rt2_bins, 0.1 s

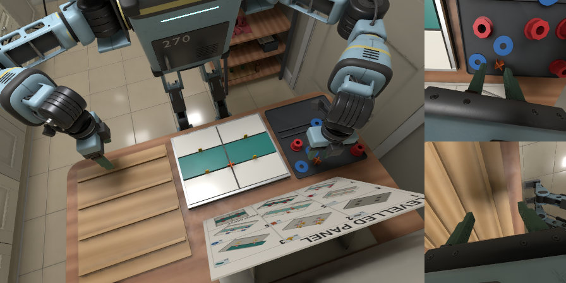R 400 -346 106, 1 1 -100, -100 0 -1, 81. L 590 238 59, 0 -1 -100, 21 98 -1, 32. Base. Camera 811 -108 701, -50 9 -86, 30 95 -7

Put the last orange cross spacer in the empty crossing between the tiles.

0 128 128 128 128 128 128 66 128 129 127 128 129 130 180 128 128 128
